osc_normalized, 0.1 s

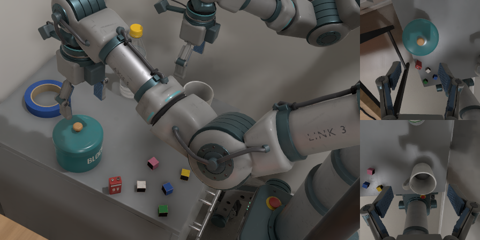R 450 -43 175, 0 0 -100, 0 -100 0, 96. L 566 219 202, -1 0 -100, -29 -96 0, 70. Camera 241 660 800, 18 -64 -75, -89 -43 15

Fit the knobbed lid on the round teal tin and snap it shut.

done
